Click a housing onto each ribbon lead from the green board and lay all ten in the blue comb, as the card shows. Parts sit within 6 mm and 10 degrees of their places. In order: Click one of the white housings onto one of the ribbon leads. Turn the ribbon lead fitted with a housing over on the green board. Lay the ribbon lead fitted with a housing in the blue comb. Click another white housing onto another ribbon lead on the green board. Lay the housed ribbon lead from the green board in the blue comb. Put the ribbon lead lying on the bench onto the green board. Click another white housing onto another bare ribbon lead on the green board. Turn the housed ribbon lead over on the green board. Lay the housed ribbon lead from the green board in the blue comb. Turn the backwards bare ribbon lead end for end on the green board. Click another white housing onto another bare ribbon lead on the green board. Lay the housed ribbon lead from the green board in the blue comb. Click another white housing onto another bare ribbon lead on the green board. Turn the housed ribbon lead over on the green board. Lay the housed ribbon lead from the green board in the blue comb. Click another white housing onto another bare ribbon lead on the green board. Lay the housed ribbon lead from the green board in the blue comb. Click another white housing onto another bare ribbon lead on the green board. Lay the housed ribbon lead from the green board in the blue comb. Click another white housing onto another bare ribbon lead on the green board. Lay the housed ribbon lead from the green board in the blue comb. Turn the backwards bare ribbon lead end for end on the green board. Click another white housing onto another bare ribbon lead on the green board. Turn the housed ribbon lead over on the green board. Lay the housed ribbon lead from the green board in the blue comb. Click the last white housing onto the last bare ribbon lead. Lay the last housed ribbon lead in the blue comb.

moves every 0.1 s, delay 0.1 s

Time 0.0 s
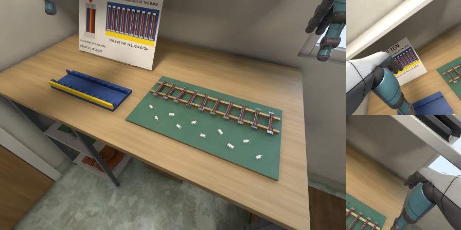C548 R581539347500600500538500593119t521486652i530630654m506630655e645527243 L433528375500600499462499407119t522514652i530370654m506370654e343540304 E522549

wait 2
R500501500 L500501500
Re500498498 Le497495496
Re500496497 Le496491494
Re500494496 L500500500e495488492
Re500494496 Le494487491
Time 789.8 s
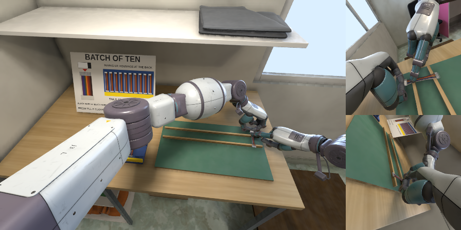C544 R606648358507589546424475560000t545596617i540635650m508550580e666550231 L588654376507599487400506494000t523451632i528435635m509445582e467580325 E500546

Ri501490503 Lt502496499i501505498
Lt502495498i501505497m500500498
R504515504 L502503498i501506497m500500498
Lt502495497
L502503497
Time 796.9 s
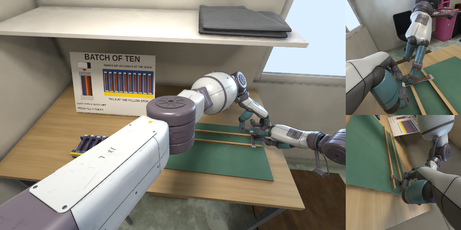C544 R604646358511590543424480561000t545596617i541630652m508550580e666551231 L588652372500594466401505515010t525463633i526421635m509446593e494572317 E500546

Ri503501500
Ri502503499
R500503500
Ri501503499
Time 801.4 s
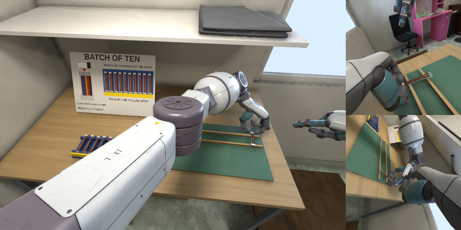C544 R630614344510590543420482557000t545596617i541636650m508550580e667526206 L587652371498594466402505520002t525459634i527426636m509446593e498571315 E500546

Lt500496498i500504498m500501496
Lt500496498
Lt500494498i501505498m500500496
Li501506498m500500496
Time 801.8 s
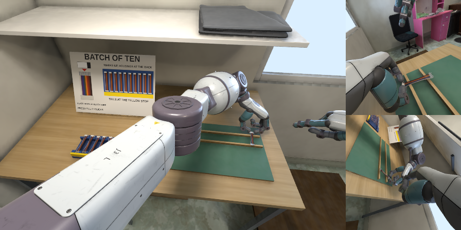C544 R630614344510590543420482557000t545596617i541636650m508550580e667526206 L587651371498594466402505520002t524459633i527427635m509447589e498571315 E500546

Lm500500496
Lm500500496
Lm500500496
L500499500
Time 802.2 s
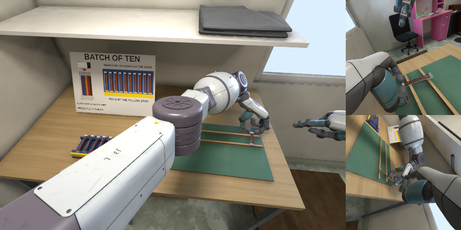C544 R630614344510590542420482557000t545596617i541636650m508550580e667526206 L587651371498594466402505520002t524459633i527427636m509446583e498571315 E500546

L500497500m500500496
L498494500
L497491501
L494489501i501506497m500498499
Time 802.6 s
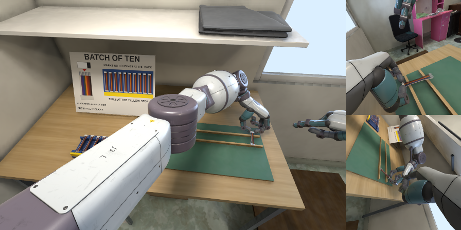C544 R630614344510590543420482557000t545596617i541636650m508550580e667526206 L586649371498594466402505520002t524459633i527427636m509446580e493571318 E500546

L494488500500500500500
L494493501
L498497500
hold
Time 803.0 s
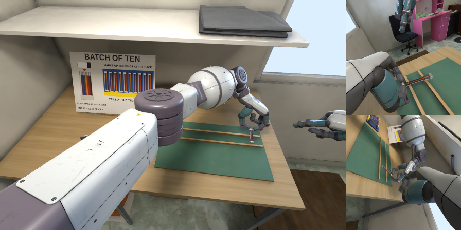C544 R630614344511590543420482557000t545596617i541636650m508550580e668526206 L585646372498594467402505520003t524459633i527427636m509444579e488570321 E500546

hold
hold
hold
L500499500
L500499499
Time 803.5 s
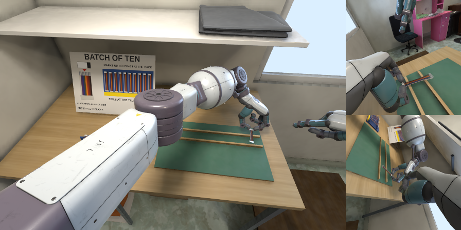C544 R630614344510590542420482557000t545596617i541636650m508550580e667526206 L585646371498594466402505520003t524459633i527427636m509444579e487570321 E500546

L500499499
hold
hold
L496492500
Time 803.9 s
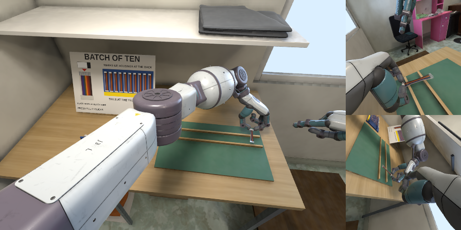C544 R630614344510590542420482557000t545596617i541636650m508550580e667526206 L585646371498594466402505520003t524459633i527427636m509444579e487570321 E500546

L490484499
L474477498
L458476496500499499500e429491522
L444479495501498499500e415490520
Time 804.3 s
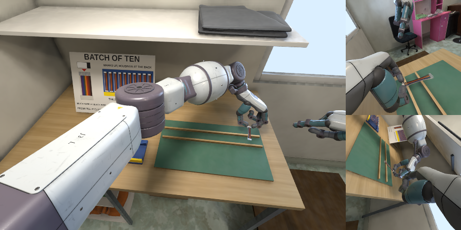C544 R630614344510590543420482557000t545596617i541636650m508550580e667526206 L575638370498594467402504520003t524459633i527427636m509444579e467567328 E500546

L437483493501497499500e413491513
L433489492501497499500e415495506
L433491493501497499500e420495500
L433495492501497500500e425496494
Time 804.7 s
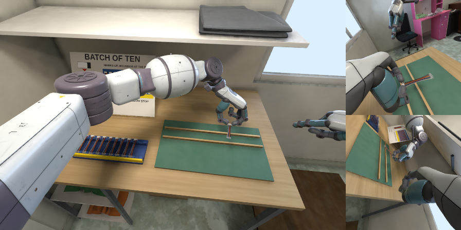C544 R630614344510590543420482557000t545596617i541636650m508550580e667526206 L550633368500596471401505516003t524459633i527427636m509444579e433564331 E500546

R500500500 L432496492501497500500e428496489
L432498492501497499500e431496485
L431500493501497499500e434497481
L432502493501497500500e438498478
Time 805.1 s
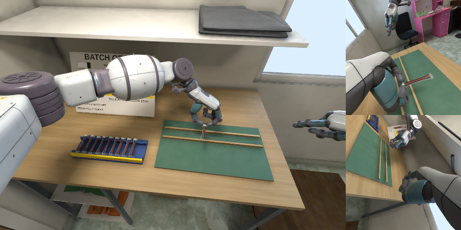C544 R630614344510590543420482557000t545596617i541636650m508550580e667526206 L522632364502597474401505511003t524459633i527427636m509444579e404562325 E500546

L432503493501498500500e441498475
L433506492501498500500e444499473
L433506493501497500500e446498470
L433508492501497500500e449499467
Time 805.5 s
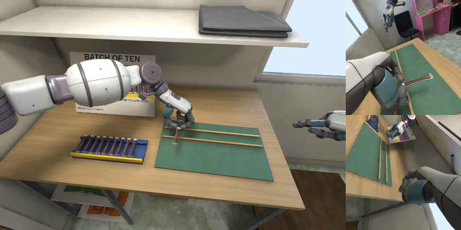C544 R630614344510590543420482557000t545596617i541636650m508550580e667526206 L495633361503597477400505507003t524459633i527427636m509444579e380561314 E500546

L433509493501497500500e453499466
L436513493501498500500e459501467
L440517494e465503469
L456517496e477503478
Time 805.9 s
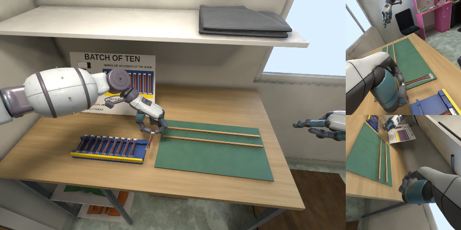C544 R630614344510590543420482557000t545596617i541636650m508550580e668526206 L469638358505598479400506504003t524459633i527427636m509444579e362561300 E500546

L473516498
L489511499
L497505500
L501501500500500500500
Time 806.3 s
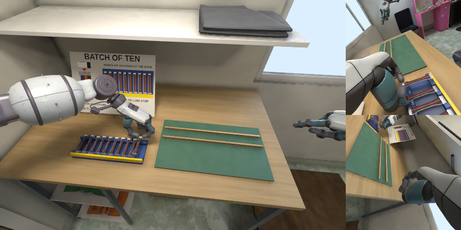C544 R630614344511590543420482557000t545596617i541636650m508550580e667526206 L461642358505598479400506504003t524459633i527427636m509444579e359562297 E500546

hold
hold
hold
L500501500501499501500
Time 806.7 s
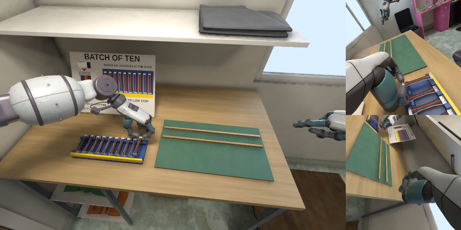C544 R630614344511590543420482557000t545596617i541636650m508550580e667526206 L461642358505598479400506504003t524459633i527427636m509444579e359562297 E500546

L500502501501498502500
L499504501502497503500
L500505501503496503500t501495498i501506496m500500499
L500506501504495503500
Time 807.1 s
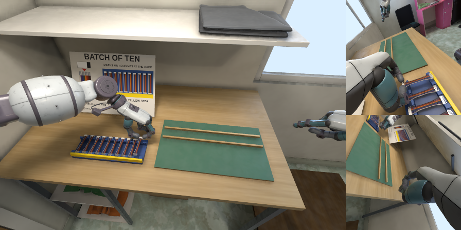C544 R630614344510590542420482557000t545596617i541636650m508550580e667526206 L461644358502598481400502501003t524459634i527427636m509444579e358562296 E500546

L500506501503496503500
L499506500502498502500
L499505500501499501500
hold
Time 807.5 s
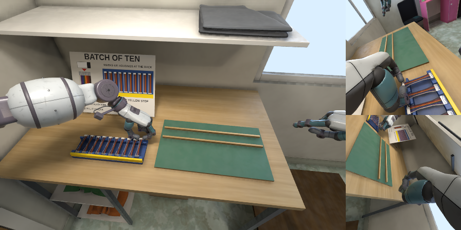C544 R630614344510590543420482557000t545596617i541636650m508550580e667526206 L461646358500599484400499497003t524460634i527428635m509444578e357561296 E500546

hold
L500500501
hold
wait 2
L501500500501501504500
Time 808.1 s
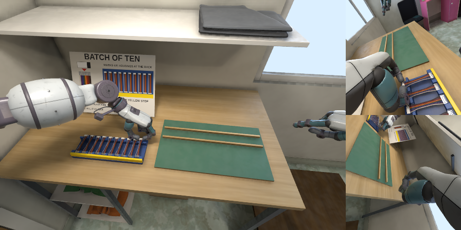C544 R630614344510590542420482557000t545596617i541636650m508550580e667526206 L461647359500599485400499497003t524460634i527428635m509444578e358562296 E500546

L502501499501503507500
L503501500501502506500
L501503500500501503500
hold
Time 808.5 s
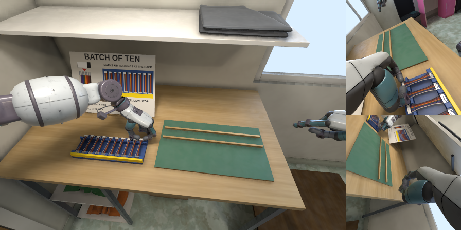C544 R630614344511590542420482557000t545596617i541636650m508550580e667526206 L461647358492599486400492499003t524460634i527428635m509444578e360560298 E500546

hold
L500500500
Le500496501
hold
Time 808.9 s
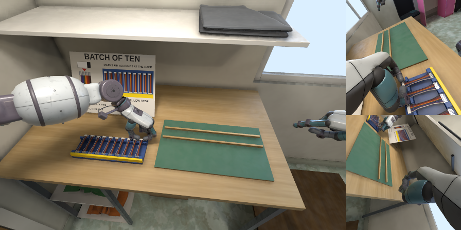C544 R630614344511590543420482557000t545596617i541636650m508550580e667526206 L461647358492599486400492499003t524460634i527428635m509444578e360560299 E500546

hold
L500501499
Lt500497499i500503499
Lt499500500i500501500
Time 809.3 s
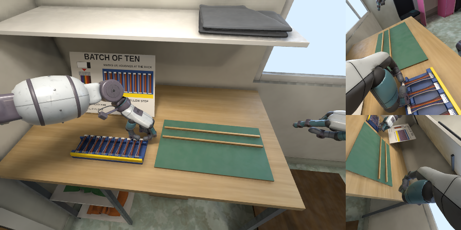C544 R630614344510590542420482557000t545596617i541636650m508550580e667526206 L461647358492599486400492499003t524460634i527428635m509444578e360559299 E500546

Lt500501500i500499500
hold
Lt501502500i500498500
Lt500502499i499496500m500501506
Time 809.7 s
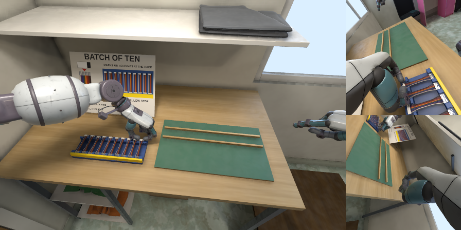C544 R630614344510590542420482557000t545596617i541636650m508550580e667526206 L461648358492599486400492499005t524461634i527427635m509444578e360559299 E500546

Lt500501499m500501507
Lm500499509
Lt500499500i500499500m500500508
Lm500500507
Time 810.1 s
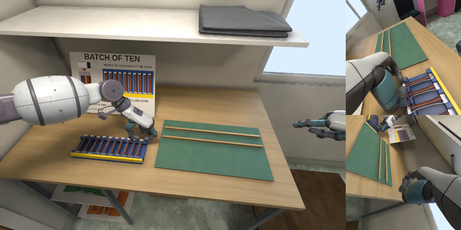C544 R630614344510590542420482557000t545596617i541636650m508550580e667526206 L461648358492599486400492499007t524462633i526423635m509445587e360559299 E500546

L500499500
L500497500
L500494500
L500491500
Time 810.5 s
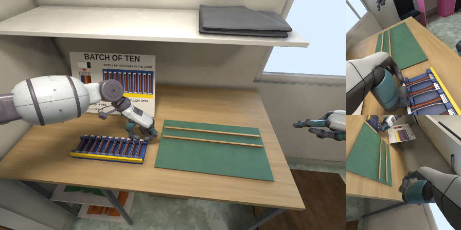C544 R630614344510590542420482557000t545596617i541636650m508550580e667526206 L461647358492599486400492499007t525461633i526423635m509445592e360559299 E500546

L500489500
L500487500
L500489500
L500494500
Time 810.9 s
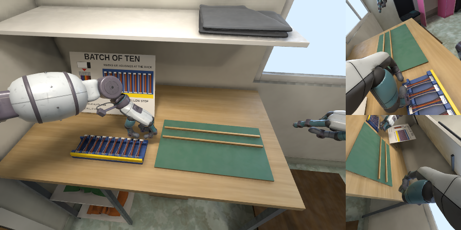C544 R630614344510590543420482557000t545596617i541636650m508550580e667526206 L461642358492599486400492499007t525461633i526423635m509445592e359557298 E500546

hold
L500500500
hold
L499495501501501499500
L498488502503502497500
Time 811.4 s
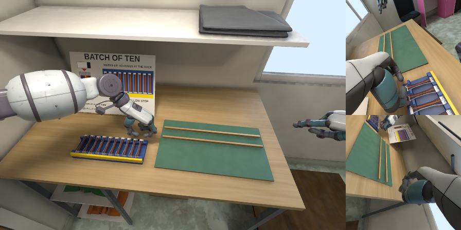C544 R630614344510590542420482557000t545596617i541636650m508550580e667526206 L461641358492599486400492499007t525461633i526423635m509445592e359557298 E500546

L494479507505504494500
L488471516508507491500e489495489
L485470521508507490500e490495490
L488478519506506492500
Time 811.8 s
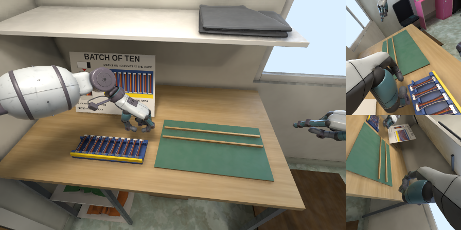C544 R630614344510590543420482557000t545596617i541636650m508550580e667526206 L458632363501600495400501506007t525461633i526423635m509445592e354555294 E500546

L492491511503504495500
L497497505502502498500
hold
hold
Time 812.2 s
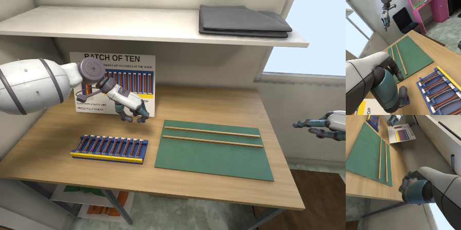C544 R630614344510590542420482557000t545596617i541636650m508550580e667526206 L456628368507600499401507511007t525461633i526423635m509445592e354556293 E500546

L500500500
hold
hold
hold
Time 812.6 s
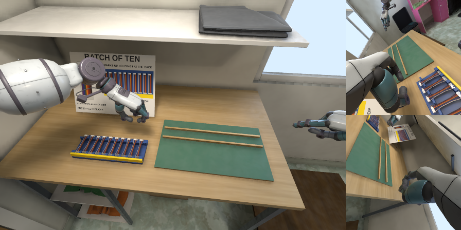C544 R630614344510590543420482557000t545596617i541636650m508550580e667526206 L456628368507600499401507511007t525461633i526423635m509445592e354556293 E500546

hold
hold
hold
hold
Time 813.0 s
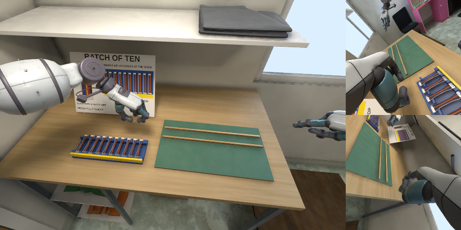C544 R630614344510590542420482557000t545596617i541636650m508550580e667526206 L456628368507600499401507511007t525461633i526423635m509445592e354556293 E500546

hold
hold
hold
hold
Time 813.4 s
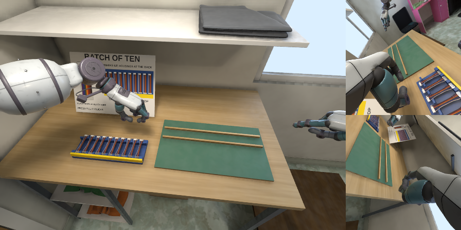C544 R630614344510590542420482557000t545596617i541636650m508550580e667526206 L456628368507600499401507511007t525461633i526423635m509445592e354556293 E500546

done
